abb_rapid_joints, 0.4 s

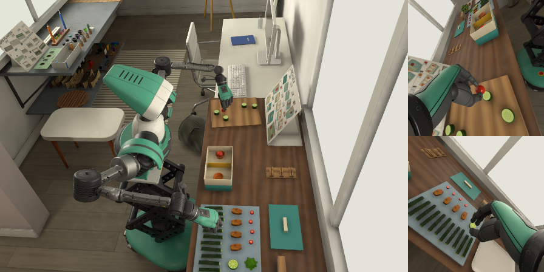R joints 51 131 -48 122 126 -43 -16, 364 -452 1057, 0 0 -100, 98 18 0, 11, tips 15 33 125, 24 60 125, 6 60 125, -10 40 66, -21 39 60. L joints 78 103 -74 109 127 -70 -67, 370 398 969, 0 0 -100, -39 92 0, 7, tips 15 -32 125, 15 -65 125, 7 -43 70, -10 -41 62, -21 -40 56. Torso joints 244. Base. Camera 486 -1142 2214, -12 72 -69, 99 9 -7
T_ROB_R: MoveAbsJ [51.3,130.7,-47.5,121.9,125.7,-43.0,-15.7], vmax, fine, tool0;
T_ROB_R: g_MoveTo 11.5;
T_ROB_R: Set_thumb [14.9,33.4,124.7];
T_ROB_R: Set_index [23.8,59.8,125.2];
T_ROB_R: Set_middle [6.5,59.9,125.2];
T_ROB_R: Set_ring [-9.8,39.9,66.1];
T_ROB_R: Set_little [-21.4,39.0,59.6];
T_ROB_L: MoveAbsJ [78.2,102.5,-73.6,109.4,126.6,-69.6,-67.1], vmax, fine, tool0;
T_ROB_L: g_MoveTo 7.2;
T_ROB_L: Set_thumb [15.0,-32.1,124.5];
T_ROB_L: Set_index [14.9,-65.2,125.5];
T_ROB_L: Set_middle [6.8,-43.4,69.8];
T_ROB_L: Set_ring [-9.7,-40.6,62.3];
T_ROB_L: Set_little [-21.3,-40.1,56.2];
Set_torso [244.0];
Set_base [0.0,0.0,0.0];

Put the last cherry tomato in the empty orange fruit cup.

T_ROB_R: g_MoveTo 12.0;
T_ROB_R: Set_thumb [14.9,33.2,124.7];
T_ROB_R: Set_ring [-9.8,40.0,66.2];
T_ROB_R: Set_little [-21.1,39.2,59.1];
T_ROB_L: MoveAbsJ [76.4,95.9,-68.4,121.5,113.5,-58.2,-37.1], vmax, fine, tool0;
T_ROB_L: g_MoveTo 0.0;
T_ROB_L: Set_thumb [15.3,-36.4,123.0];
T_ROB_L: Set_index [15.4,-60.9,124.6];
T_ROB_L: Set_middle [6.8,-43.3,69.6];
T_ROB_L: Set_ring [-9.8,-40.6,62.7];
T_ROB_L: Set_little [-21.1,-40.1,56.2];
Set_base [-0.1,0.0,0.0];
